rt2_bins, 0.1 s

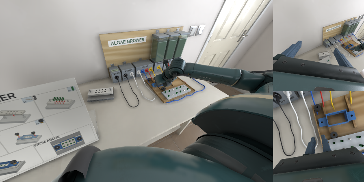R 452 -363 948, 50 -5 -86, -9 -100 0, 22. L 413 173 1360, 82 -46 -35, -56 -79 -26, 110. Base. Head -26 43. Camera 103 -36 1327, 65 -32 -69, -44 -90 0

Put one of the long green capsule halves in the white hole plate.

0 123 118 126 128 128 117 205 128 128 128 128 128 128 0 128 128 128 128 128
